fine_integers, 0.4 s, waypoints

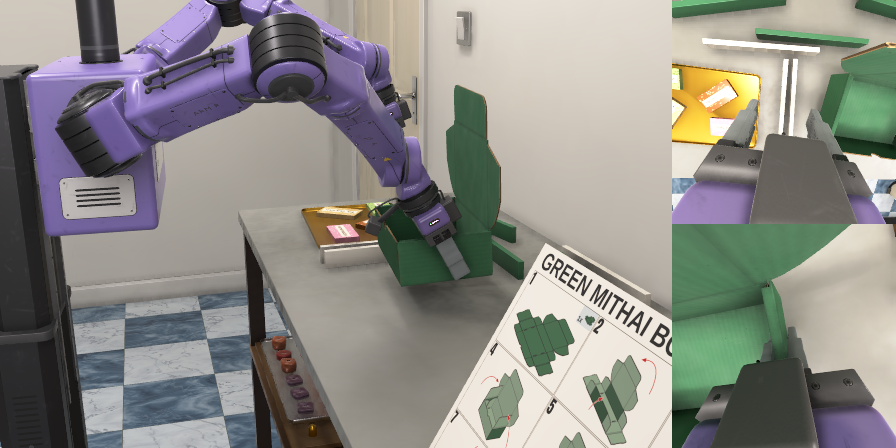R 607 -158 84, 47 -2 -88, -5 -100 0, 13. L 596 182 198, 34 -1 -94, -5 -100 -1, 70. Base. Camera 213 -1422 539, 14 95 -27, 99 -16 -3
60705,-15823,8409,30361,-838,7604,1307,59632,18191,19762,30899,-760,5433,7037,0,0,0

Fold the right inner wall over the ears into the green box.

60682,-15631,8490,30367,-850,7617,420,59610,18385,19745,30882,-762,5448,7037,-3,0,-941
